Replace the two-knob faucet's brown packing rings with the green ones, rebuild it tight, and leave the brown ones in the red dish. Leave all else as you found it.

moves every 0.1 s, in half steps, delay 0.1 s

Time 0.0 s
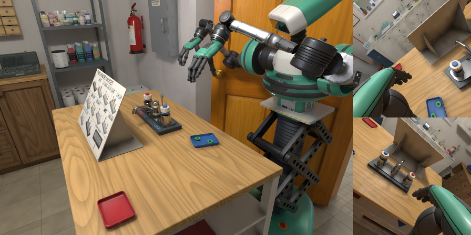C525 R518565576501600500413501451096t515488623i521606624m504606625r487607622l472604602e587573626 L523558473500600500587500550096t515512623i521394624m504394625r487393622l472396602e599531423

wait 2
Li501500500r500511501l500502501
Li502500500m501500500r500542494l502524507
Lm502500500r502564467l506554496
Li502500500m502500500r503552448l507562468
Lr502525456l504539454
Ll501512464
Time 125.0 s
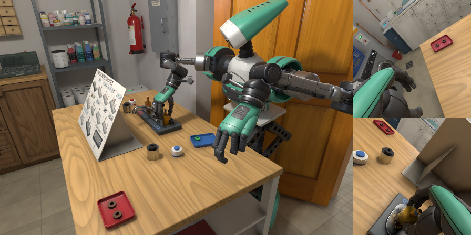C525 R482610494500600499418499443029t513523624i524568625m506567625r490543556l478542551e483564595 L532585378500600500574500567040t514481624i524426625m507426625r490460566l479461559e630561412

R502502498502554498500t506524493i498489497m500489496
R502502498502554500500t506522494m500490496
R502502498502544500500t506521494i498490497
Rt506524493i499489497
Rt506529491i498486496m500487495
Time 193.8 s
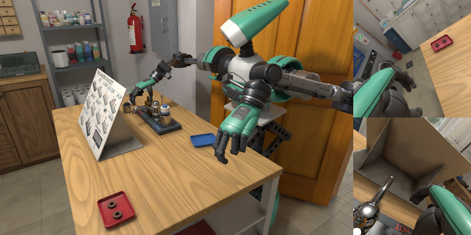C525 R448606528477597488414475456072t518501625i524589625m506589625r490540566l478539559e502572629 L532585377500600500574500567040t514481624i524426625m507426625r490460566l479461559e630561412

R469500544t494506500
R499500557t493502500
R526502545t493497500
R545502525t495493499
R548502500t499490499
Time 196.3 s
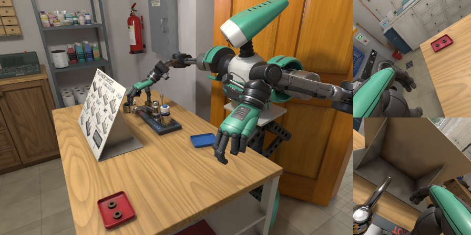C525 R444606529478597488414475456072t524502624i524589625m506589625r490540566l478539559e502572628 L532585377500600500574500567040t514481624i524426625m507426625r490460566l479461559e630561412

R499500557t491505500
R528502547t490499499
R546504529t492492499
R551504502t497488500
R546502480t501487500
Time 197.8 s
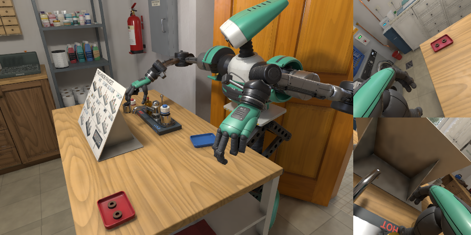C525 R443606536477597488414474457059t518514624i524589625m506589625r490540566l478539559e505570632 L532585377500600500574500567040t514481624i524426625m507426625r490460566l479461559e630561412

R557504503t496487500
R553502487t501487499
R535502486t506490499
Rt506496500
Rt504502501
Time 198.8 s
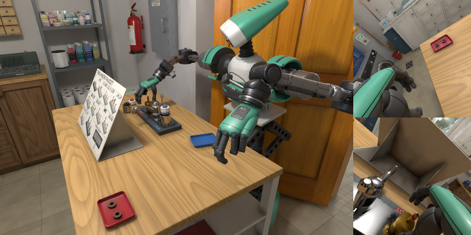C525 R455608537481598489422478441063t515507624i524584625m506584625r490540566l478539559e511567637 L532585378500600500574500567040t514481624i524426625m507426625r490460566l479461559e630561412

R509508507512420497500t500504500i500495500m500496500
R507508505514420496500t500499500i500499500m500499500
R502504502513416494500t501510499i499495500m500493499r500500499l500500499
R498498498513408494500t500502500i500499500m500499500r499500500l500500501
R498498496515404494500t501509499i500494500m500495499r500500499l501500500e429526432
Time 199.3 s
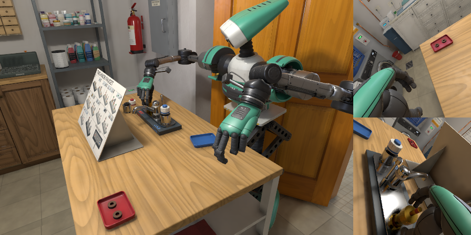C525 R457610539494600492485492401045t515517624i523578625m506577625r490540566l478540559e510568636 L532585378500600500574500567040t514481624i524426625m507426625r490460566l479461559e630561412

R500498496515408494500t499500500i500498500m500498500r500500501l501500501
R502498498510442497500t500506500i500493500m500492500
R502500500t500503500m500496500
Rm500496500
Rt500498500m500496500
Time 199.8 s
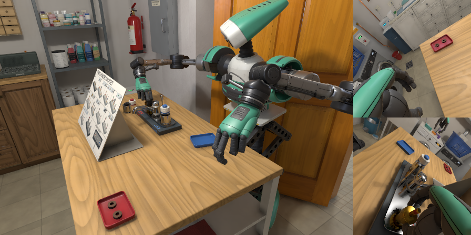C525 R457610538501600500537499407035t515522624i524572625m506571625r490540566l479539560e497573623 L532585378500600500574500567040t514481624i524426625m507426625r490460566l479461559e630561412

Rt501514497i499493498m500493498r500500498l500500499
Rt503529491i498486496m499486495r500500497l500500497
R500500500500504500500t503531490i498485496m499486494
R500498500500524500500t502528491i499487497m500488495r500500497
R500498500500542500500t502529490i499485496m500486495r500500497l501500498
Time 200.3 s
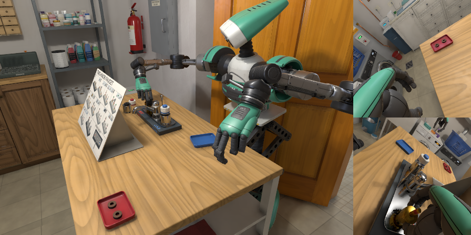C525 R457610538501600500530500405030t515524624i524570625m506568624r490540563l479540557e499572625 L532585378500600500574500567040t514481624i524426625m507426625r490460566l479461559e630561412

R502498500500550500500t502529490l501501498
R502498500502552500500t503530490r500500497l501501498
R500498500502552500500t504531489i497485496m500485494r500500497l500500498
R500498500500552500500t505532489l500500498
R500498500500552500500t505533488i497484496r500501497l500500498
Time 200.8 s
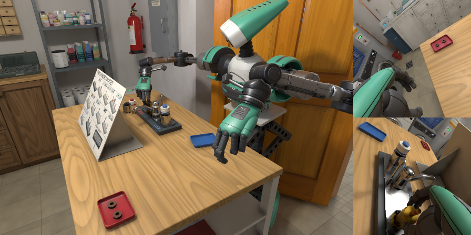C525 R457610538500600500487500401030t514524624i524569625m506568625r490540560l479540554e504570631 L532585378500600500574500567040t514481624i524426625m507426625r490460566l479461559e630561412

R500498500500552500500
R502498500500552500500t504534487i497483495m499484494l500501498
R502498500500552500500r499501499
R500500500502552498500
R500500500502554498500t505536485i498482494m499483493r500501499l500501499
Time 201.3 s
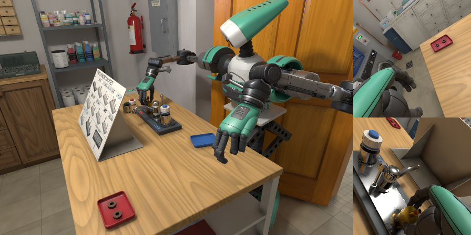C525 R457610538500600500442499419029t515524624i524569625m506568625r490541557l479541551e508568635 L532585378500600500574500567040t514481624i524426625m507426625r490460566l479461559e630561412

R500500500500554498500
R500500500500552500500t505535487i498483495m500484494r500501499
R500500500502552498500
R500500500502552498500e475504477
R500500498502552498500t504532489i497485496m499485495
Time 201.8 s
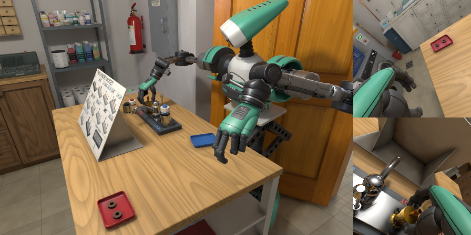C525 R457610538500600499410500456029t515524624i524569625m507568625r490542556l478542551e505570632 L532585378500600500574500567040t514481624i524426625m507426625r490460566l479461559e630561412

R500500498502552498500t504530490i497486496m499486495r500501500
R500500500502552498500t504529490i498487496m499487495
R500502500502552498500t504528491m500488496
R500502500500554498500
R500500500500550498500t504530489m500487495
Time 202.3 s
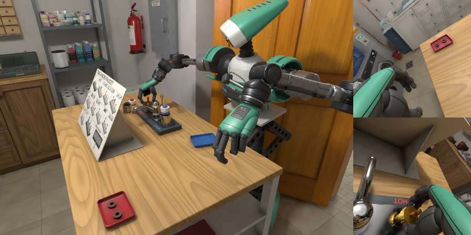C525 R457610538500600500400500504030t515524624i524569625m506568625r490543556l478542551e497572623 L532585378500600500574500567040t514481624i524426625m507426625r490460566l479461559e630561412

R500500500502530498500
Rt505531489i497486496
Rt505534488i497485496m499485495
Rt505535487i497484495m499485494
hold
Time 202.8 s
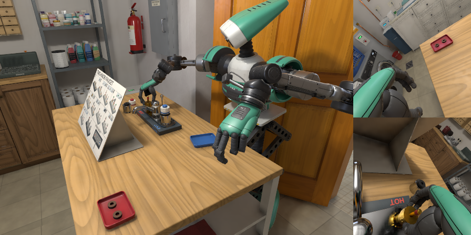C525 R457610538500600500402500522030t515524624i524569625m505568625r490543556l478542551e493574617 L532585378500600500574500567040t514481624i524426625m507426625r490460566l479461559e630561412

Rt503525492i499488497m500490496
R500500500500502498500t501507498i500497499m501497499
R500500500500494498500t500499500i500501500m500501500
R500500500500458500500t500499500i500502500m500501500
R502500500500424500500t500499500i500502500m500502500
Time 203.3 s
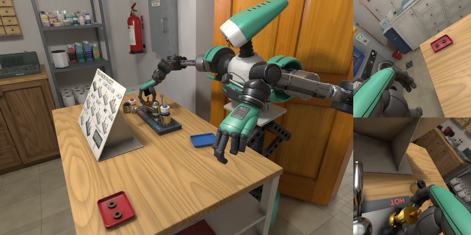C525 R457610538500600500401500516033t515521624i524570625m505569625r490543556l478542551e494573618 L532585378500600500574500567040t514481624i524426625m507426625r490460566l479461559e630561412

R502498500498410500500t500499500i500503500m500502500
R500498500498406500500t499494500i500506500m500506500r500499502l500499501
R500498500498406500500t499495500i500506500m501507500r500497503l500498504
R500498500498408500500i500503500m501505500r500498507l501498506
R500498502496408500500t500499500r500500505l500499504
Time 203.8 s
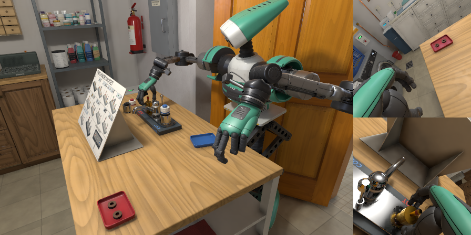C525 R457610538501600501422501437045t515516624i524577625m506576625r490541558l478540553e505569632 L532585378500600500574500567040t514481624i524426625m507426625r490460566l479461559e630561412

R498498502496408500500t500501500r500500503l500500502
R498498500498408502500r500500502l500500502
R500498498498416502500t500504500i500498500m500498500r500499504l501499504e475506477
R500498498498450500500t500509500i500492500m500492500
Rt500504500i500499500m500499500
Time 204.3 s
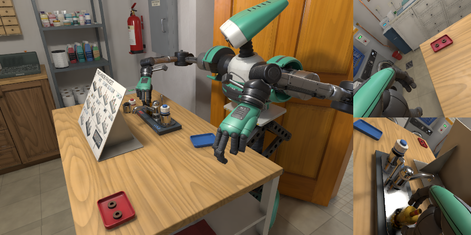C525 R457610538500600500491500400042t515518624i524576625m506576625r490541565l479539559e505570632 L532585378500600500574500567040t514481624i524426625m507426625r490460566l479461559e630561412

R500500502500500500500t501517496i499493499m500493498r500500498l500500498
Rt503530490i498487497m500488496r500500497l501500497
Rt504539484i498481495m499482493
Rt504536485m499484494r500500497l501501497
R502498498500504500500t504538484i498480494m500482494r500500497
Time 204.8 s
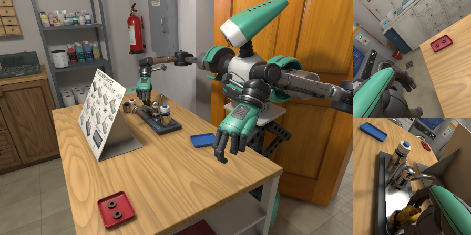C525 R457610539500600500493500400030t515525623i524570625m506570624r490540563l479539557e504570631 L532585378500600500574500567040t514481624i524426625m507426625r490460566l479461559e630561412

R502498498500524500500l500500498
R500498498500542500500r500500497l500500498
R500500498500550500500l500500498
R500500498500552500500
R500500500500552500500t507539483i497482495r499501498l500501498
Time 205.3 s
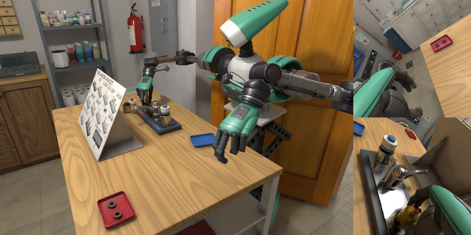C525 R457610539500600500463500407029t513525624i524569625m507570624r491540559l479540553e507569634 L532585378500600500574500567040t514481624i524426625m507426625r490460566l479461559e630561412

R500500498500550500500
R500500498500550498500t507537485i497483495m499484494r500501498
R500500498500552498500t507536486i497484495r500501498l500501499
R500502500502552500500t507534487i498485496m499486495
R500502500502552500500t507532488i498486496r500501499l500501499
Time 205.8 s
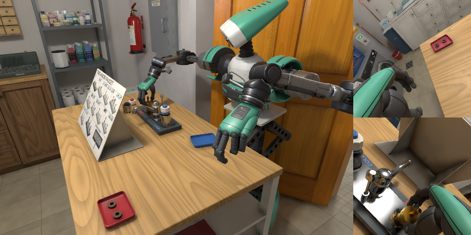C525 R457610538500600499424500435030t513525624i524569625m506570624r490542557l478541551e508568634 L532585378500600500574500567040t514481624i524426625m507426625r490460566l479461559e630561412

R500502500502552500500m500487495r500502499
R500502500502550500500t506530489m500487496
R500502498502550498500
R500502498500552498500t506534487i497484496m499486495e470506465
R498502500502552500500t507536486i497483495m499485494
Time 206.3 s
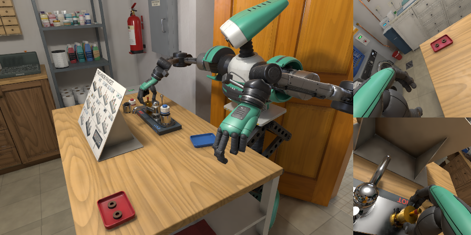C525 R457610538500600499403500477030t514525624i524569625m506570624r490543555l478542551e502571629 L532585378500600500574500567040t514481624i524426625m507426625r490460566l479461559e630561412

R498502500502552500500
R498502500502552498500t508535486
R498502500502548498500
R498502502502530500500
hold
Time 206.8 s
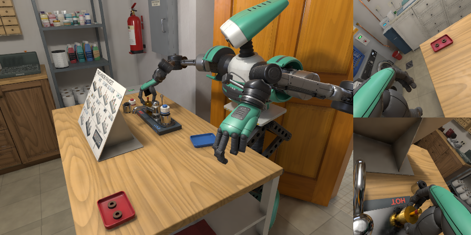C525 R457610538500600499402500520029t511525624i524569625m505570624r490543555l478542551e494573619 L532585378500600500574500567040t514481624i524426625m507426625r490460566l479461559e630561412

R500500500500500500500
Rt512534487i498484495
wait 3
Rt511533487m500486495
Rt506516496i498493498m500493498
R500500500500498500500t500499500i500501500m500500501
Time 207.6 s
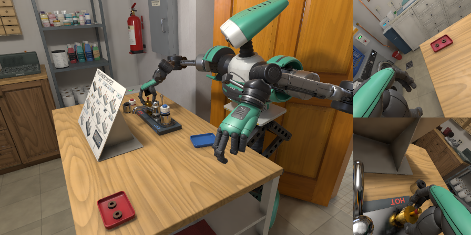C525 R457610538499600499402499520029t512525624i525569625m505570624r490543555l478542551e494573618 L532585378500600500574500567040t514481624i524426625m507426625r490460566l479461559e630561412

R498500500500472500500m500501500
R498500502500444500500t500499500i500502500m500502500
R500500504500430500500t500499499i500502500m500502499
R499498504500428500500t500498500i500503500m500503500
R498498502500428500500t501493500i500506500m500506500r500499502l500499501
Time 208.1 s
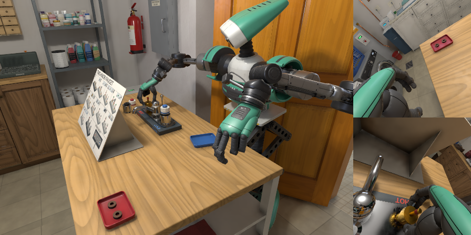C525 R457610538500600500402500479035t512522624i525572625m505572624r490543555l478542551e500571626 L532585378500600500574500567040t514481624i524426625m507426625r490460566l479461559e630561412

R498498502500432500500t503502501i499498500m501499501r500497511l501497509
R498498502498460500500t503505501m501497501
R500498502498488500500t502505501m501491501
Ri500496500m500495500
Ri500501501m500498500
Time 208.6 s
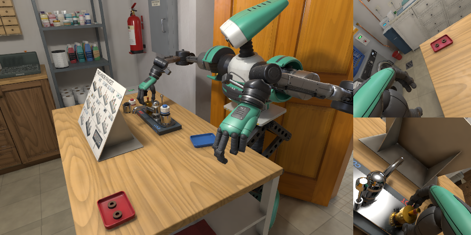C525 R457610539500600500417500444034t515522625i524572625m506570626r490540566l479539559e506569633 L532585378500600500574500567040t514481624i524426625m507426625r490460566l479461559e630561412

Rt502517496i499493499m500494497r500500498l500500499
Rt503532489i498486496m499487494r500500497l500500497
R500500500500502500500t504534487i498484495m499485494l501500497
R500500500500516500500t504529490i498486496m500487495r500500497
R500498498500530500500t504531489i498483496m500486495r500500497l501501497
R500500498500534500500t506534487i497481495m500483494
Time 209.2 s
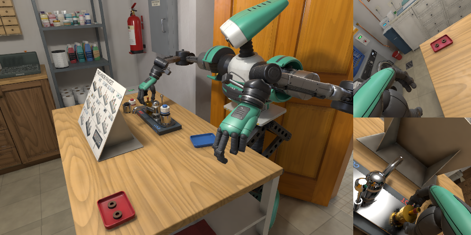C525 R457610539500600500414500448029t513526624i524571625m506569625r490540563l479539557e506569633 L532585378500600500574500567040t514481624i524426625m507426625r490460566l479461559e630561412

R498500500500536500500t508538484i497480494m499482493r500500497
R498500502500536500500t511536485i497482494r500500497l500500498
R498500502502536500500t512531489i497485496m500485495l500500498
R498500502502528500500t514527492i496487497m500488496r500501497
R498500502500518500500t515523493i496489497m500490496l500501499
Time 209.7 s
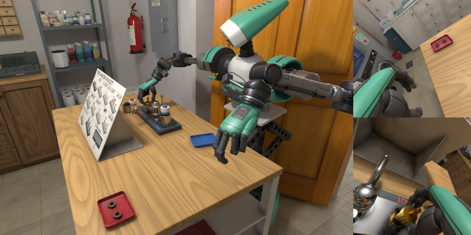C525 R457610539500600500403500478027t507527623i526569625m505568625r491540559l479540553e501571628 L532585378500600500574500567040t514481624i524426625m507426625r490460566l479461559e630561412

R500500500500500500500t515519495i496491498m500492497l500501499
Rt516519495r499501499
Rt516519495l500501499
Ri496490497r499501499
hold
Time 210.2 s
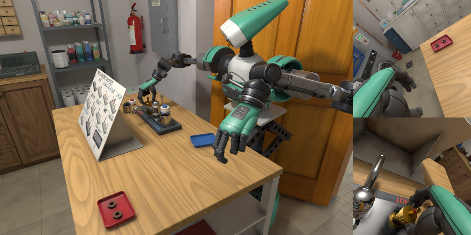C525 R457610539500600500402500481029t511525624i525571626m506568625r490542557l479541551e501572628 L532585378500600500574500567040t514481624i524426625m507426625r490460566l479461559e630561412

Rt512519495m499494498r500501499
R501498496t506509498i499495499m500497499
Rt499500500i501500500m501500500r500499500
R501496496t500499500i501501500m500501500r500499501
Rt501499500i501502500m500502500
R501492496t502498500i500502500m500502500
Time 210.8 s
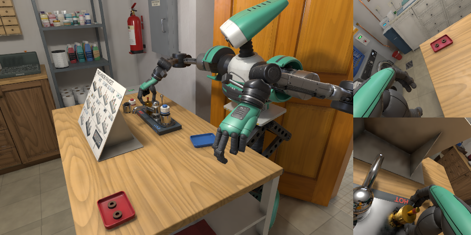C525 R457610539500600500402500482032t510523624i524572625m507568625r490542556l478541551e501571628 L532585378500600500574500567040t514481624i524426625m507426625r490460566l479461559e630561412

R502488498t501500500i500501500m500501500
R500478498t501493500i500506500m500506500r500500502l500499501
R500462500t502489500i500511500m500514500r500498503l500499504
R500440502t502486500i499513500m500517500r500499506l500499503
R494418503t502490500i499508500m500511500r500499504l501499505
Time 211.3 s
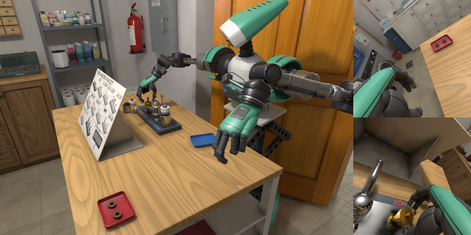C525 R457605539500600500402500482045t513517624i524579625m506576625r490541558l478541552e500571627 L532585378500600500574500567040t514481624i524426625m507426625r490460566l479461559e630561412

R469434512500498500500m500504500l500500503
R432472524500494500500t501498500r500500502l500500503
R409510531500490500500r500500502l500500502
R405534534500490500500r500500502
R411546531500492502500r500500502
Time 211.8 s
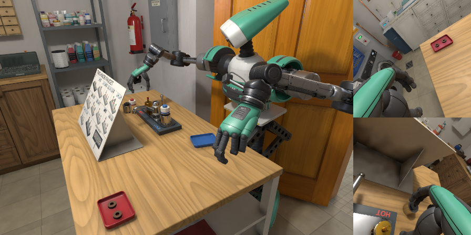C525 R445593543501600500402500478064t515507624i523586625m506587625r490540564l478540558e499569626 L532585378500600500574500567040t514481624i524426625m507426625r490460566l479461559e630561412

R419550528500494502500r500500502l501500501
R436546522498494502500
R454536518
R471522512500498502500l500499501
hold
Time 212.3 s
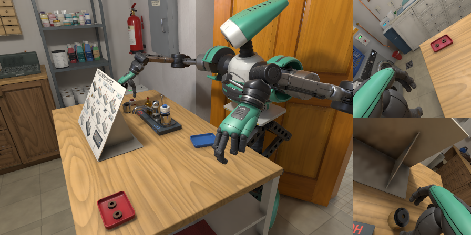C525 R425605550501600499404500472064t515507624i523586625m506587625r490540566l479540559e499572626 L532585378500600500574500567040t514481624i524426625m507426625r490460566l479461559e630561412

hold
hold
hold
R505512495
R509526491
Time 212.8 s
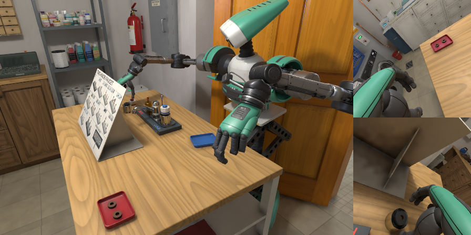C525 R424606551500600500404500471064t515507624i523586625m506587625r490540566l479539560e499572625 L532585378500600500574500567040t514481624i524426625m507426625r490460566l479461559e630561412

R505540493
R502548498t500503500i500497500m500497500e505502505
R500542500t500509500i500492500m500492500
R500530500t500512500i500488500m500488500
R500518500500502500500t500512500i500488500m500488500
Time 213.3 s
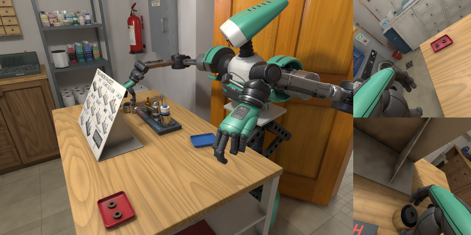C525 R425616549500600500404500471059t515510624i523583625m506584625r490540566l479539560e500573626 L532585378500600500574500567040t514481624i524426625m507426625r490460566l479461559e630561412

Rt501500500i500499500m500499500
R500500500500502500500t500504499i500500499m500500499r500500499l500500499
Rt501510498i500498499m500497498r500500497l501500497
Rt501514498i499494499m500494499
Rt501511498m500494499r500500497l501501497
